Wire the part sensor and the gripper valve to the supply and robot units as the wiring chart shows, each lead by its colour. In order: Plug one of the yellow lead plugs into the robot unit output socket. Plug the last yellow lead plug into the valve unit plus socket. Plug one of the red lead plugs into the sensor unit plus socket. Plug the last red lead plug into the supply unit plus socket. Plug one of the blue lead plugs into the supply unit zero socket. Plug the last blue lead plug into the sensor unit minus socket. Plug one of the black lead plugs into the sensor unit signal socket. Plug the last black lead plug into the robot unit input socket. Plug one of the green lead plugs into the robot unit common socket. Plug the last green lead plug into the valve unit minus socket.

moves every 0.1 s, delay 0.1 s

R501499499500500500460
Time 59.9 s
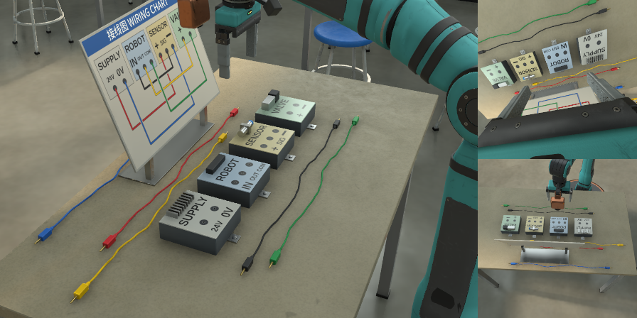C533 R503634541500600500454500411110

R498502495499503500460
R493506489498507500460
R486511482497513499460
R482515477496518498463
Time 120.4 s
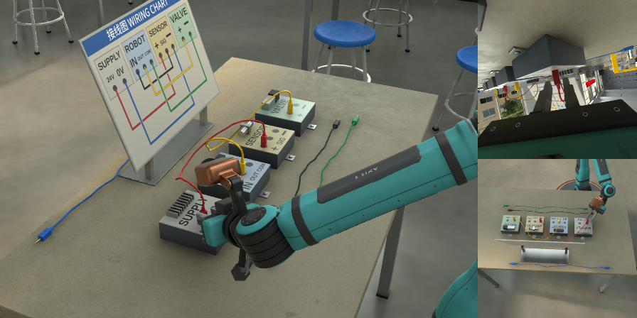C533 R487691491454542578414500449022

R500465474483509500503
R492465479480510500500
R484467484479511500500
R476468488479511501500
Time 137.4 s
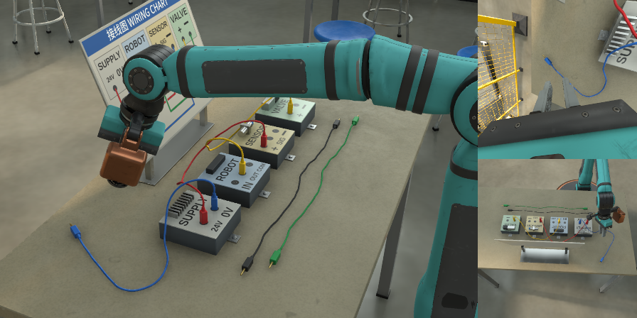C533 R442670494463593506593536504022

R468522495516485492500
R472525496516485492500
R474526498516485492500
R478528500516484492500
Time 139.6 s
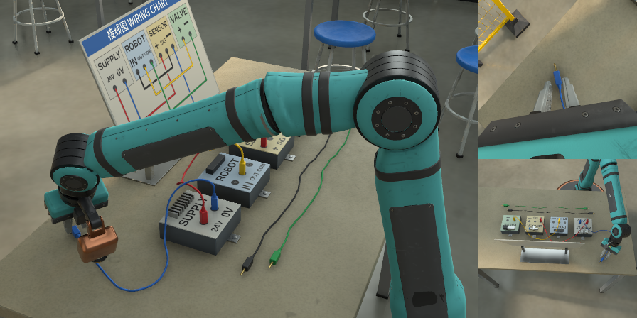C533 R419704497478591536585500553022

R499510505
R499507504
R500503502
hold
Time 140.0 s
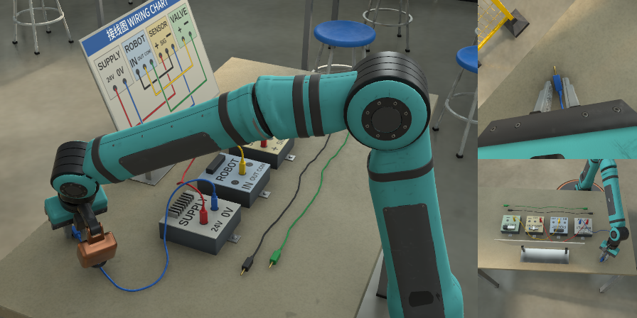C533 R418709499478591536585500553022

hold
hold
R501498500500500500478
hold
hold
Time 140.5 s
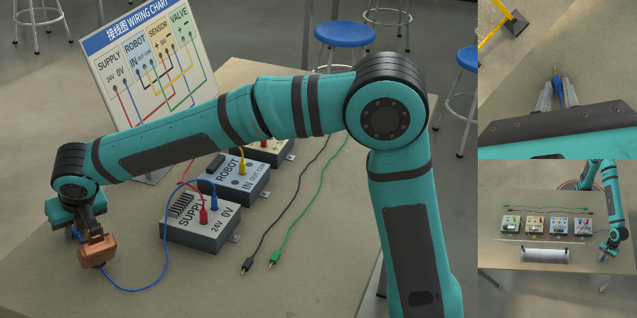C533 R418709499478591536585500553012

hold
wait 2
R504490501500501501500
R508480502498502501500
R515471505495505503500
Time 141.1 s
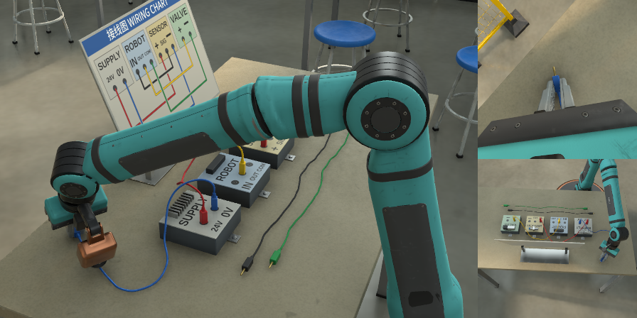C533 R418708499478591536585500552012

R519468508491509505500
R523468512488512507500
R524470514486514508500
R527472518485515508500
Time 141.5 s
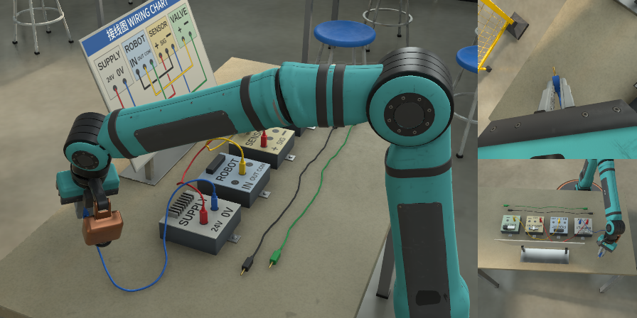C533 R425697502475593529590511542012

R530474520484515508500
R534475523484515509500
R537475526485515509500
R540475530485515508500
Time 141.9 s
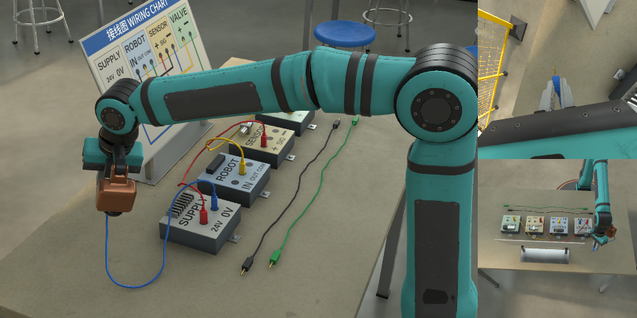C533 R435689509470594515594527521012

R543476532485515508500
R546477535485515508500
R548478536485515508500
R549481537485515508500
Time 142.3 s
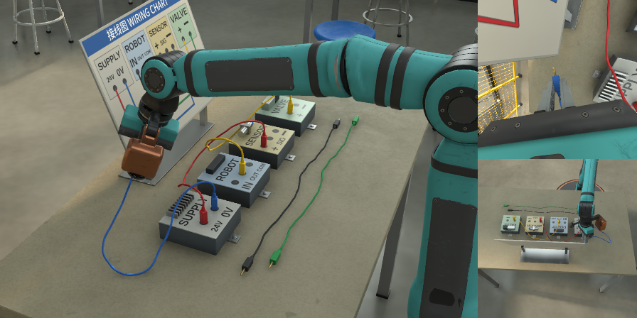C533 R450680520462592504592538498012

R549483538485515508500
R550486538486515508500
R550487538486515508500
R550488538485516508500
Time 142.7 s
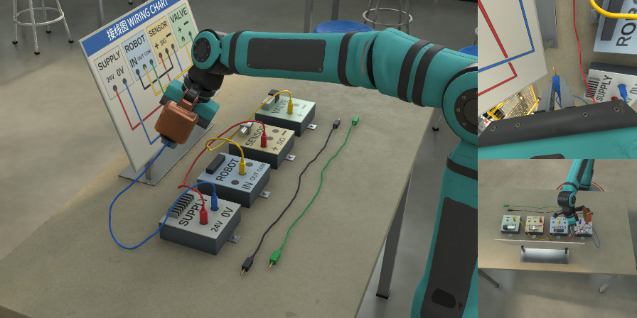C533 R470674535451587494584545471012

R550489539485516508500
R550488539485515508500
R551488539485515508500
R550489539485515508500
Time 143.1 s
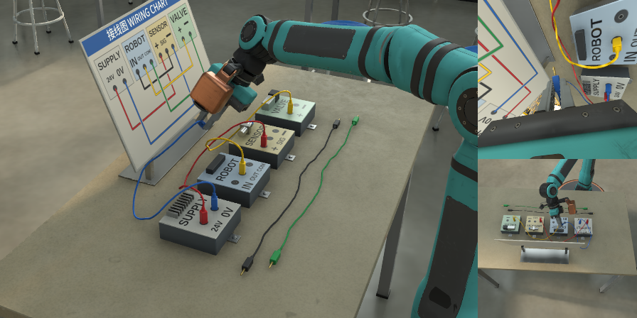C533 R487671549441580488572546447012

R550491540485516508500
R549493539485515508500
R548495539485515508500
R546498537485515508500
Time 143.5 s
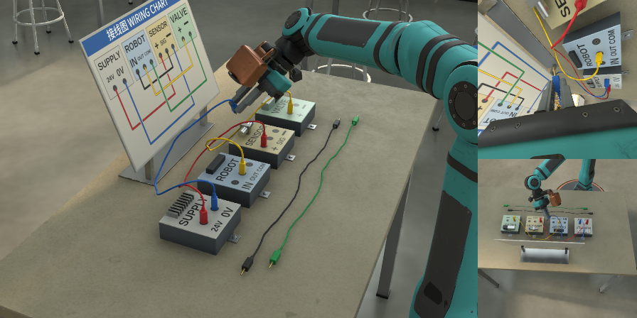C533 R505668563430571486556540427012

R543500535485516508500
R539503531485516508500
R536505529485515508500
R531507526485515508500
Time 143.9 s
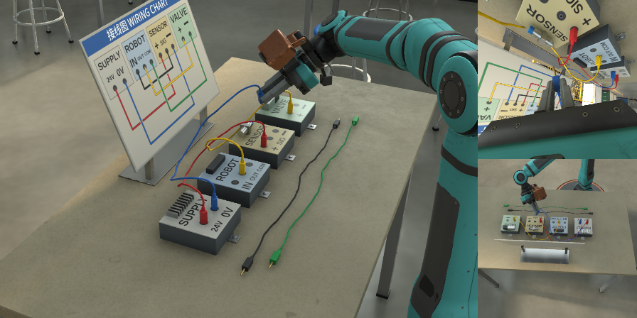C533 R518669574422562487539531413012

R527508523485515508500
R522511520485515508500
R518513518485515508500
R514515516485515508500
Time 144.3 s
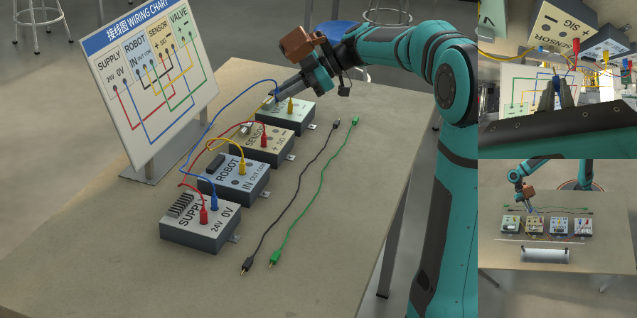C533 R527672583415551492520517403012

R510517513486514507500
R505520509490511506500
R501519505493507504500
R499513502
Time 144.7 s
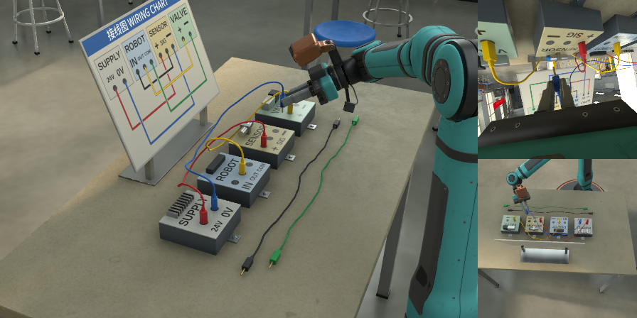C533 R530680587410543498503502400012

hold
hold
hold
hold
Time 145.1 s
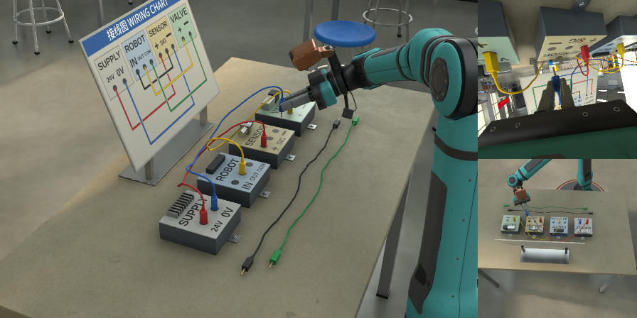C533 R530681588409542499502500400012

hold
R500499498
hold
hold
hold
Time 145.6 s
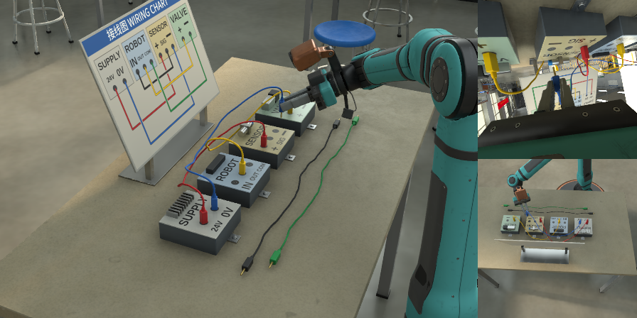C533 R530682588409542499502500400012

hold
R497504498
R494509497
R493514497500501501500
R493515498
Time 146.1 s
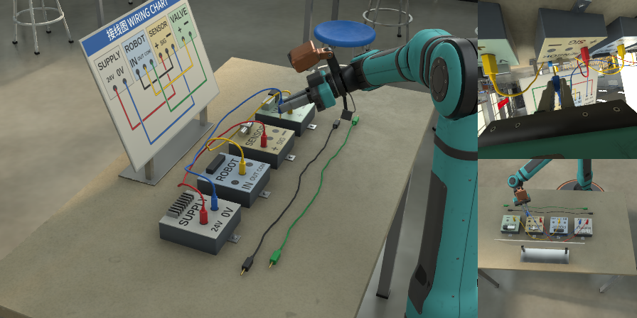C533 R529683588409542499502500400012

R496513498
R498511499500500500500
R500509498
R500508498
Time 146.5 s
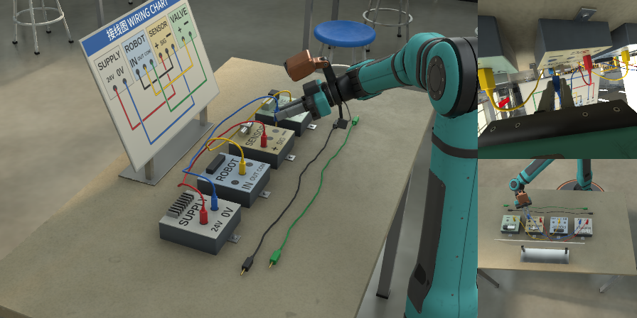C533 R527688587409541499501500400012

R500507499
R500507499
hold
hold
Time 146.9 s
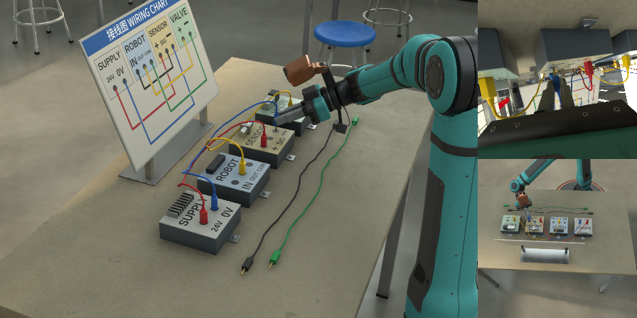C533 R527691587409541499501500400012

hold
R501504499
R501508498
R501512498
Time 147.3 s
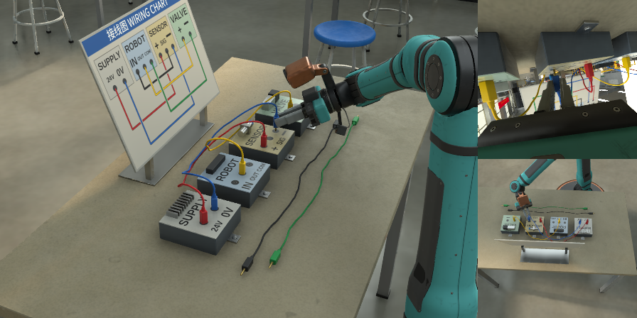C533 R527693587409541499501500400012

R501511498
R500509498
hold
R500503498
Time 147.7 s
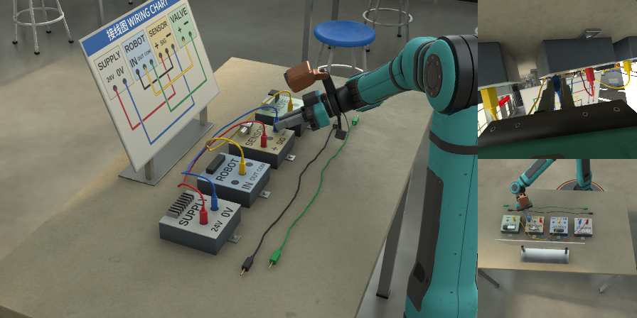C533 R527695587408540500501500400012

R501499498
R501498498
hold
hold
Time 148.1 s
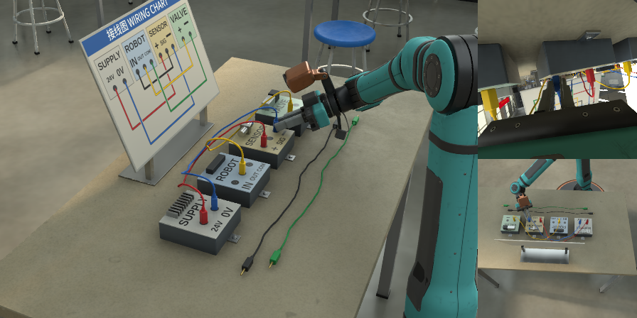C533 R527695587409541499501500400012

R501498498500500500510
hold
hold
hold
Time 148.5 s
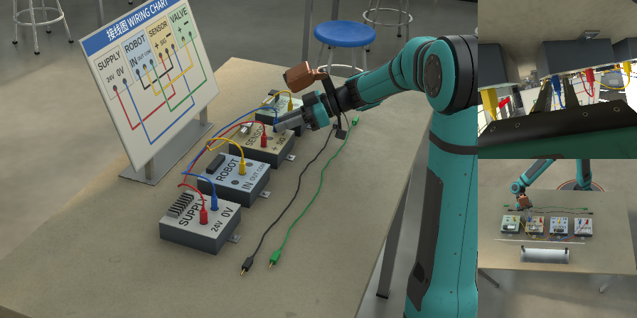C533 R527695587409541499501500400022

R504495499
R511489499
R519480499502498498500
R523472499504496494500
R524466499507494490500
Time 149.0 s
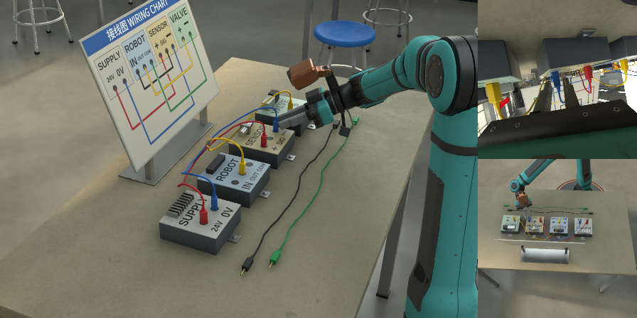C533 R531691587409542499502501400022

R522463499509492486500
R518463500510490484500
R514466502511489483500
R512468504511489483500
